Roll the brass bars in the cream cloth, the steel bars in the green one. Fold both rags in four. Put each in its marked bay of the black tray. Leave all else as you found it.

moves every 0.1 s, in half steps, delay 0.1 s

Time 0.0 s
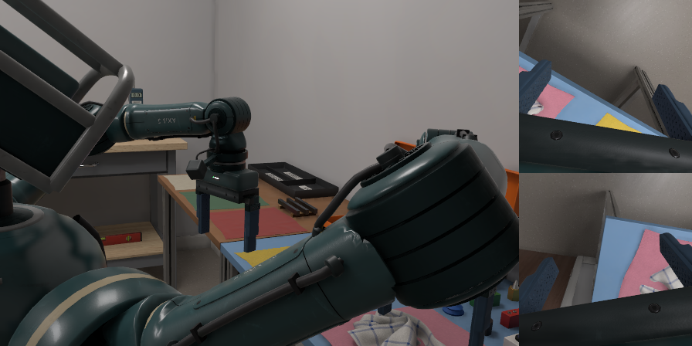C513 R557579398500600500429500570110e530521328 L488578467500600499428500570110e421535497

hold
R500496500 L500496500
R500484500e500484500 L500484500e500484500
R500468500e500466500 L500468500e500466500
R500454500e500456500 L500454500e500456500
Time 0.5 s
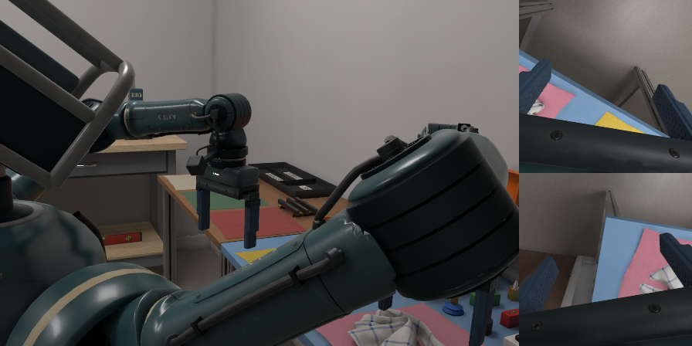C513 R557575398500600500429500570110e529518328 L488574467500600499428500570110e421531497

R500446500e498454500 L500448500e500454498
R500450500e498456500 L500450500e500456498
R500460500e500460500 L500458500e500460500
R500462500e500460500 L500462500e500460500
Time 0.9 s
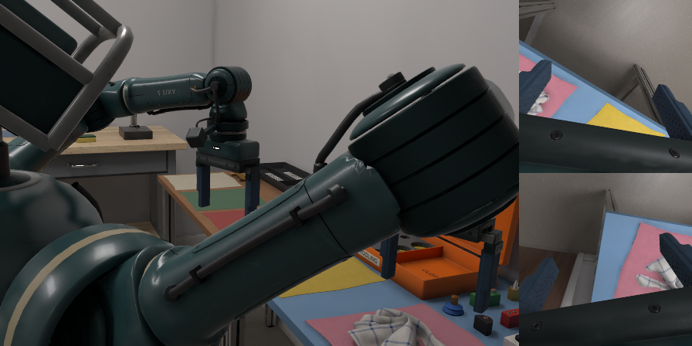C513 R557564398500600500429500570110e529508328 L488563467500600499428500570110e421521497

R500462500e500460500 L500464500e500460500
R500460500e500460500 L500460500e500460500
R500464500e500462500 L500462500e500462500
R500474500e502466498 L500474500e500466502
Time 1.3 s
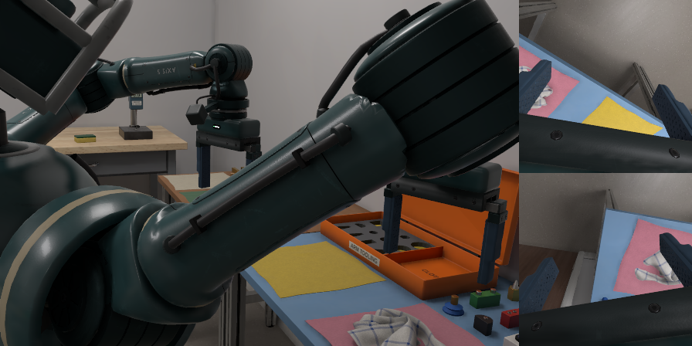C513 R557555398500600500429500570110e529499328 L488554467500600499428500570110e421512497

R500488500e502478498 L500488500e499480504
hold
R500500500
hold
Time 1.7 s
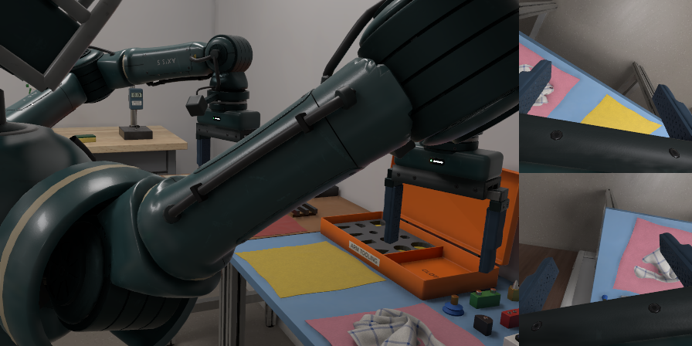C513 R557554398500600500429500570110e530496328 L488553467500600499428500570110e421510497

hold
hold
L500500500
B501502500
B501503499
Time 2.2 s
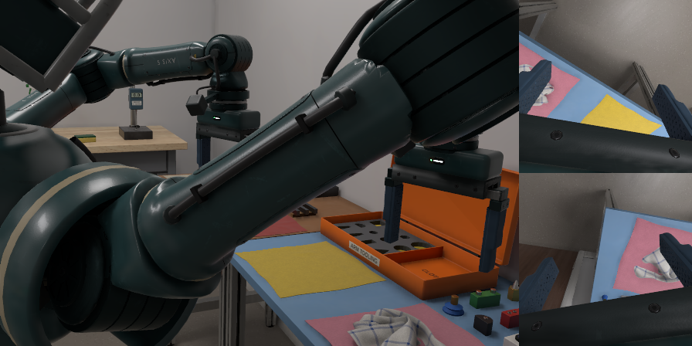C513 R557554398500600500429499570110e529496329 L488553467500600499428500570110e421510497

B502504499
B502505499
B503507499
B503508499
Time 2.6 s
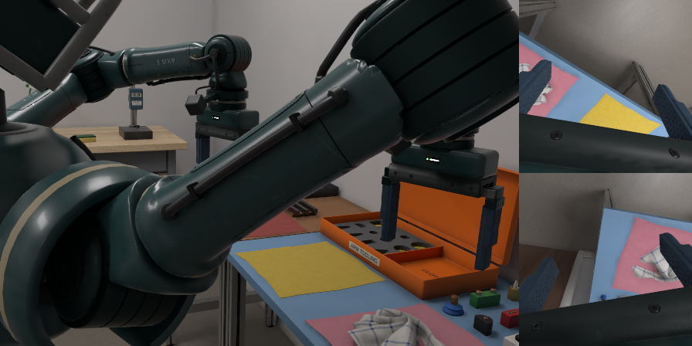C513 R556554400500600500429499570110e528496330 L487553469500600499429500570110e421510500

B504509498
B504510498
B505512498
B506513498
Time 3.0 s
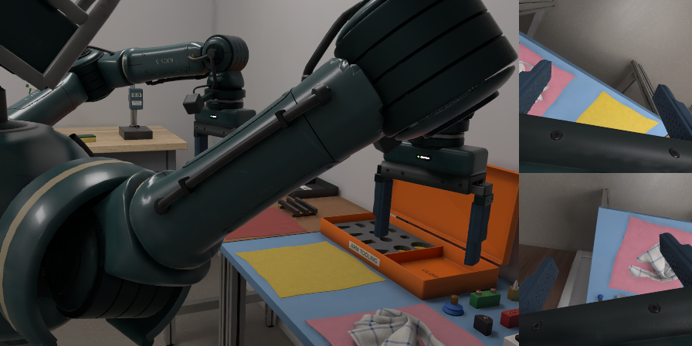C513 R554554404500600500429499571110e526496334 L486553473500600499429500570110e419510504

B506514497
B506514497
B507516497
B508517497
